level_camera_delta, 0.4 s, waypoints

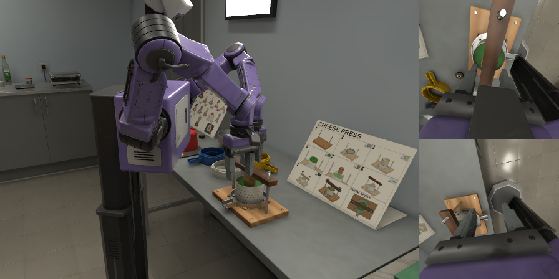R 94 399 863, 0 100 0, -87 0 -49, 58. L 154 434 1051, 0 100 0, -87 0 -49, 52. Base. Camera 620, 0 32 95, 100 -1 0

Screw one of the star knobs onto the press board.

R500500500 L500465500 B500500500
